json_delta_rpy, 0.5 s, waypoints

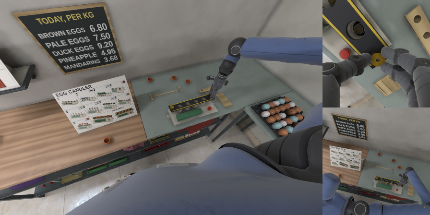R 586 -534 96, 0 0 -100, 79 -62 0, 15, tips 0 -19 176, 15 18 177, -15 19 177. Base. Head -14 56. Camera 124 -27 788, 54 -13 -83, -25 -97 -1

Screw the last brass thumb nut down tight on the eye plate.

{"arm": {"position": {"x": -0.1, "y": -0.7, "z": 0.6}, "rotation": {"roll": 0.1, "pitch": 0.1, "yaw": 8.3}, "grip": 0.13, "thumb": {"thumb_x": 0.0, "thumb_y": -3.6, "thumb_z": 0.1}, "index": {"index_x": 0.0, "index_y": 3.8, "index_z": 0.2}, "middle": {"middle_x": 0.0, "middle_y": 3.9, "middle_z": 0.3}}}
